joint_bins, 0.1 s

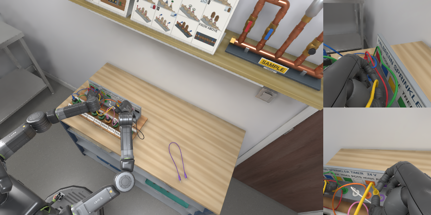R joints 93 28 -70 67 84 -51 54, 699 -61 1034, 3 70 -72, 100 -4 0, 2, tips 18 34 107, 18 56 108, 6 45 63, -10 43 56, -22 42 51. L joints 87 5 -70 50 18 -94 139, 750 147 946, 66 -2 -75, -3 -100 0, 2, tips 18 -34 107, 18 -59 108, 6 -44 74, -10 -40 66, -22 -39 59. Torso joints 220. Base. Camera 205 -531 2035, 53 20 -83, 49 -87 10

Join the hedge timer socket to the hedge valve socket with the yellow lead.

128 128 128 128 128 128 128 0 128 128 128 128 128 128 128 128 128 128 128 128 128 128 128 128 128 128 128 128 128 128 0 128 128 128 128 128 128 128 128 128 128 128 128 128 128 128 128 128 128 128
